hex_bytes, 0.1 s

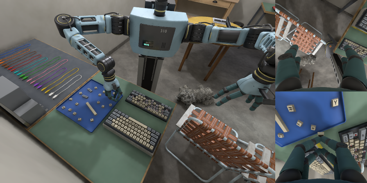R -103 605 446, 14 97 -22, 81 1 58, 0, tips 18 -7 131, 19 6 132, -19 5 131, -19 -5 131. L 414 389 286, 0 100 0, -99 0 13, 112, tips 19 66 131, 19 -66 131, -19 -66 131, -19 66 131. Base. Camera 688, 4 77 64, 100 -6 0

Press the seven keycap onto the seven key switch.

6FE90883B7C780774EFFF800800800800800800800800800800800800800800800800800800000800800800800800800800800800800800800800800800
